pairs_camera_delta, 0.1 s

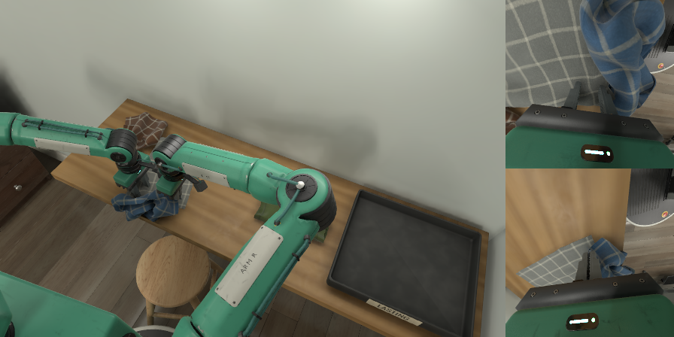R -223 75 1020, -13 54 83, -40 74 -54, 2. L -348 64 1088, 0 60 80, -44 72 -54, 35. Base. Camera 927, 0 -60 -80

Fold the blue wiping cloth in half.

R: position x=+0 y=+0 z=+0 rotation rx=+0.0 ry=+0.0 rz=-0.1 grip=-2 | L: position x=+0 y=+1 z=+3 rotation rx=+0.4 ry=+0.2 rz=-0.1 grip=-1 | base forward=+0 left=+0 turn_left=+0.0
